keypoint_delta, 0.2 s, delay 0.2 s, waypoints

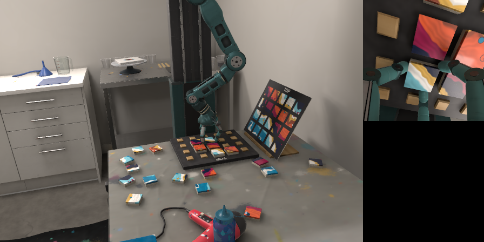R 98 669 1399, 0 100 0, -100 0 2, 58, tips 0 -37 152, 33 19 152, -32 18 152. Base. Camera 705, -2 37 93, 100 6 0

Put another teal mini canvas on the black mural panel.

R501498500505501500494501502t500497500i503502500m497501500 B500500500
